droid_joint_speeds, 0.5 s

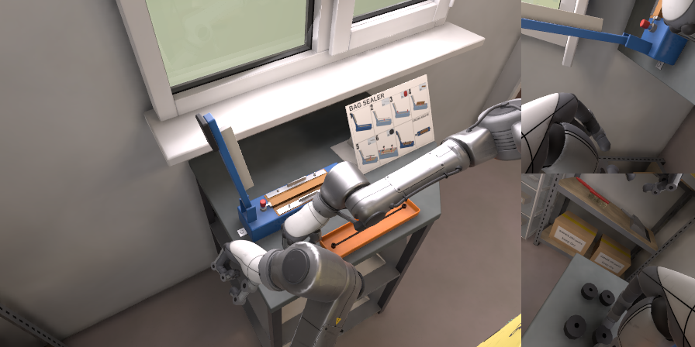R joints 47 44 -82 113 48 -38 7, 493 -39 737, 0 0 -100, 22 98 0, 9, tips 15 32 134, 17 67 135, 7 48 79, -11 44 70. L joints 9 12 -50 126 -41 -111 19, 450 171 872, 10 57 -82, -100 7 -7, 9, tips 17 -33 122, 19 -69 123, 6 -47 80, -11 -44 71. Torso joints 731. Base. Camera 152 238 1506, 60 -32 -73, -52 -85 -5

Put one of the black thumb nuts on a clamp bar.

[0.03, 0.02, 0.01, 0.04, 0.02, -0.02, 0.01, 1.00, 0.000, 0.007, -0.001, 0.001, -0.006, -0.002, 0.000, 0.001, -0.008, 0.000, 0.001, -0.009, 0.00, 0.00, 0.00, 0.00, 0.00, 0.00, 0.00, 0.92, 0.000, 0.000, 0.000, 0.000, 0.000, 0.000, 0.000, 0.000, 0.000, 0.000, 0.000, 0.000, 0.000, 0.000, 0.000, 0.000]
